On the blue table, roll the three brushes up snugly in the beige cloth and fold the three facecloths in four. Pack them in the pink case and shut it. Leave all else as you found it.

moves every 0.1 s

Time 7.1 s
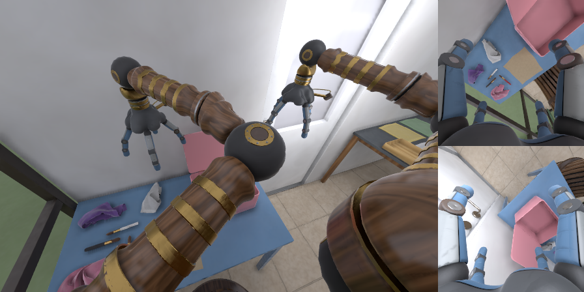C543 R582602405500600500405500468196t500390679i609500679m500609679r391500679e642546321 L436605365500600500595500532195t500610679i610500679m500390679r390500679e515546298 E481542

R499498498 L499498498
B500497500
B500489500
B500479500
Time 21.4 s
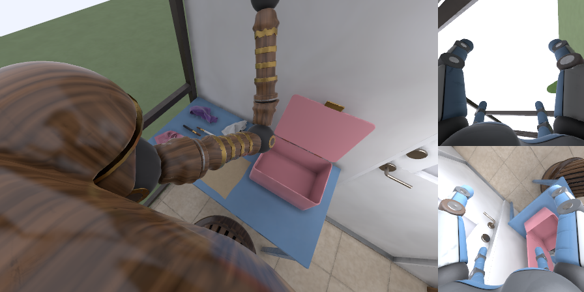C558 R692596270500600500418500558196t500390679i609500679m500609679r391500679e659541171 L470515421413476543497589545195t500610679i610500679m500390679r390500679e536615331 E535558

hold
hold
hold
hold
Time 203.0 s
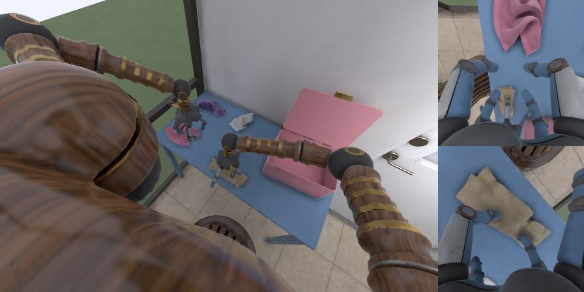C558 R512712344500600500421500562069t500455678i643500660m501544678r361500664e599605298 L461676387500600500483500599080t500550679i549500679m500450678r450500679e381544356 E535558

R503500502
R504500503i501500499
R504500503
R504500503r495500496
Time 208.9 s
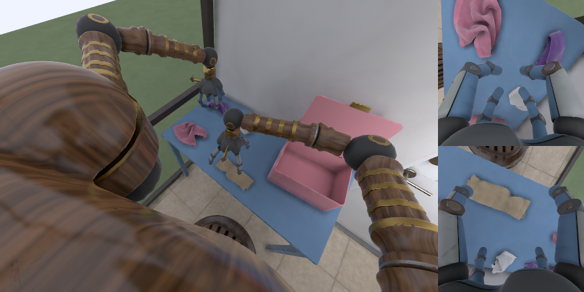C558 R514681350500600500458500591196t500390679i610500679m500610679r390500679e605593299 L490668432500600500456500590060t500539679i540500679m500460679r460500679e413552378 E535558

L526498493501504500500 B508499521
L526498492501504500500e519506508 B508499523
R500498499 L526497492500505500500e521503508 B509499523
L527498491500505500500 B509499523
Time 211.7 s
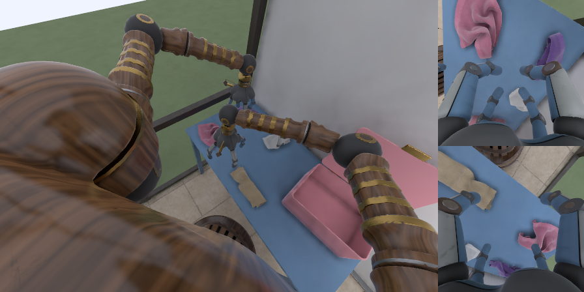C559 R509683357500600500462500592164t500407679i590500679m500590679r412500679e598594303 L531668418500600500480500598060t500539679i540500679m500460679r460500679e441555386 E535558

R493502511500502500500t500506500i489500500m500488500r512500500
R492501511501502500500t500507500i489500500m500488500r512500500
R492501511501502500500t500508500i489500500m500488500r512500500e486500505
R492502510501502501500t500509500i489500500m500488500r512500500e486500505
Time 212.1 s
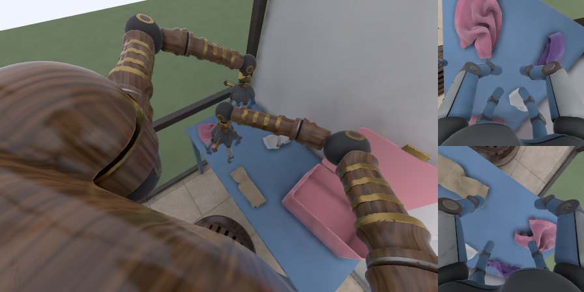C559 R506684362500600500465501594139t500416679i576500679m500575679r427500679e592594305 L531668418500600500480500598060t500539679i540500679m500460679r460500679e441555386 E535558

R493502510501502500500t500509500i488500500m500488500r512500500
R493502510501502500500t500509500i488500500m500488500r512500500
R493501511500502500500t500509500i488500500m500488500r512500500
R493501511500502500500t500510500i488500500m500488500r512500500
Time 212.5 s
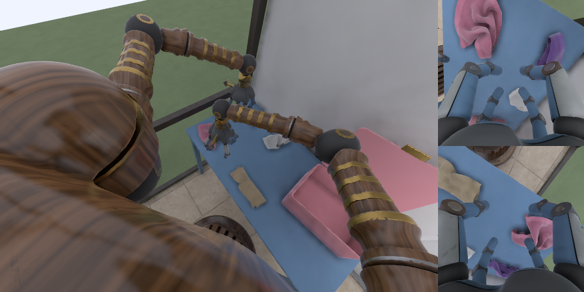C559 R503686368500600499468501595113t500428679i562500679m500560679r441500679e586594307 L531669418500600500480500598060t500539679i540500679m500460679r460500679e441555386 E535558

R492502511501502500500t500511500i488500500m500488500r512500500
R492502510501502501500t500512500i487500500m500488500r512500500
R493501510501502501500t500512500i487500500m500488500r512500500
R493501510501502500500t500512500i487500500m500488500r512500500
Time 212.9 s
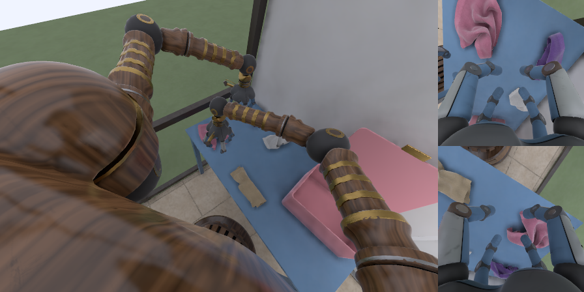C559 R499688373500600500471500596083t500444679i546500679m500546679r456500679e580595308 L532669418500600500480500598060t500539679i540500679m500460679r460500679e441555386 E535558

R493502510501502500500t500512500i487500500m500488500r512500500
R494504510501502500500t500512500i487500500m500487500r512500500
R494507508t500512500i494500500m500494500r506500500
R495509505t500513500i494500500m500494500r504500500
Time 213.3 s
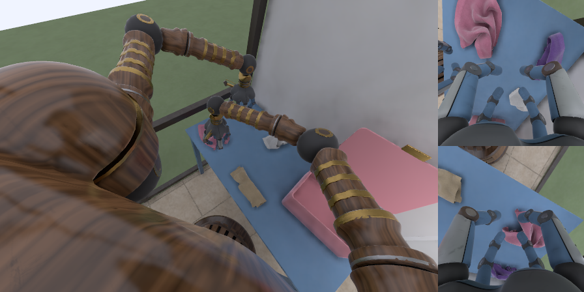C559 R496691378500600500473500596055t500460679i534500679m500534679r467500679e574596309 L532669418500600500480500598060t500539679i540500679m500460679r460500679e441555386 E535558

R496510504i498500499m500498499e484504502
R497511505t500504498i490500496m500490496r509500496
R496510505t500502500i499500500m500499500r501500500
R496510505t500503499i498500499m500498499r503500499
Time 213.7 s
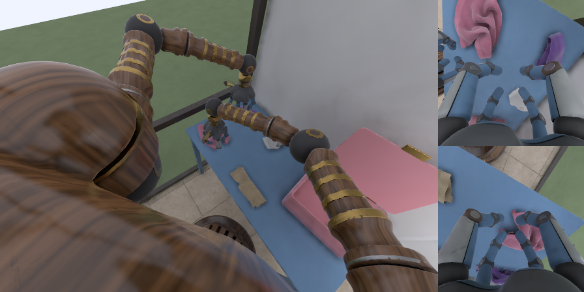C559 R495696381500600500473500596042t500467678i528500678m500528678r472500678e568598310 L532668418500600500480500598060t500539679i540500679m500460679r460500679e441555386 E535558

R496511505500500500500t500508498i492500497m500493497r508500497
R496511504t500501501i502500501m500502501r498500501
R496510505t500500501i500500501m500500501r499500500
R496510505t500498501i506500502m500506502r494500502
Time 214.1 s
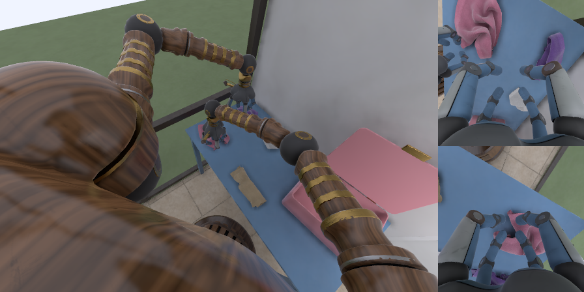C559 R493702384500600499473501596039t500470679i527500678m500528678r473500678e561600309 L532668418500600500480500598060t500539679i540500679m500460679r460500679e441555386 E535558

R496510505m500503501r496500501
R496509504i503500501
R498505502
hold
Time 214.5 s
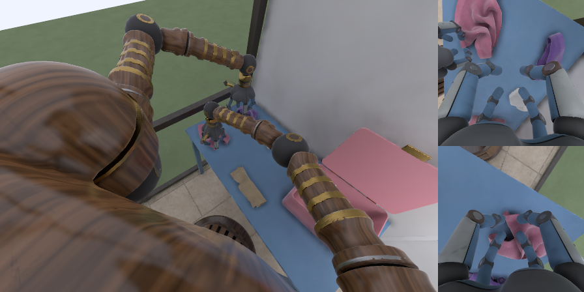C559 R492706385500600499473501596041t500469678i531500679m500530678r470500678e555602309 L532668418500600500480500598060t500539679i540500679m500460679r460500679e441555386 E535558

hold
hold
hold
R499506499
